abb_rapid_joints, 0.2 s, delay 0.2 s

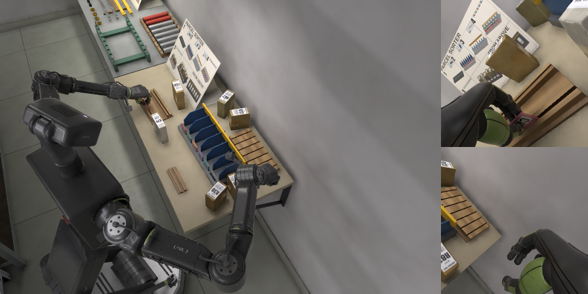R joints 108 68 -106 108 -109 60 -135, 521 -321 263, 2 1 -100, 100 1 2, 26, tips 15 26 125, 24 67 125, 6 67 125, -10 40 66, -22 39 59. L joints 79 75 -113 89 31 -16 50, 518 482 61, 21 20 -96, -96 20 -17, 3, tips 15 -37 125, 24 -55 125, 7 -55 126, -10 -40 66, -22 -39 59. Torso joints 445. Base. Camera -17 -668 1326, 41 43 -81, 74 -67 1
T_ROB_R: MoveAbsJ [108.0,68.4,-105.7,108.0,-109.2,59.7,-134.7], vmax, fine, tool0;
T_ROB_R: g_MoveTo 25.8;
T_ROB_R: Set_thumb [15.0,26.2,124.5];
T_ROB_R: Set_index [24.0,67.0,125.4];
T_ROB_R: Set_middle [6.4,67.0,124.9];
T_ROB_R: Set_ring [-9.7,40.2,66.0];
T_ROB_R: Set_little [-21.5,39.1,59.3];
T_ROB_L: MoveAbsJ [79.1,75.2,-113.0,88.9,30.6,-16.2,49.5], vmax, fine, tool0;
T_ROB_L: g_MoveTo 3.1;
T_ROB_L: Set_thumb [14.8,-36.7,124.7];
T_ROB_L: Set_index [23.9,-54.7,125.3];
T_ROB_L: Set_middle [6.5,-54.7,126.1];
T_ROB_L: Set_ring [-9.8,-40.2,66.1];
T_ROB_L: Set_little [-21.5,-38.9,59.4];
Set_torso [444.6];
Set_base [0.0,0.0,0.0];

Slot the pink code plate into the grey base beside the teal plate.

T_ROB_R: g_MoveTo 25.7;
T_ROB_R: Set_thumb [15.0,25.7,124.4];
T_ROB_R: Set_index [24.0,67.8,125.4];
T_ROB_R: Set_middle [6.5,67.0,124.9];
T_ROB_R: Set_ring [-9.8,40.2,65.6];
T_ROB_R: Set_little [-21.4,39.1,59.4];
T_ROB_L: MoveAbsJ [93.0,79.3,-116.8,96.6,47.7,-24.5,32.9], vmax, fine, tool0;
T_ROB_L: g_MoveTo 0.2;
T_ROB_L: Set_thumb [15.9,-49.6,120.6];
T_ROB_L: Set_index [23.1,-50.5,123.5];
T_ROB_L: Set_middle [5.5,-48.5,123.2];
T_ROB_L: Set_ring [-9.8,-40.2,63.1];
T_ROB_L: Set_little [-20.5,-38.9,56.4];
Set_base [0.2,-0.1,0.0];
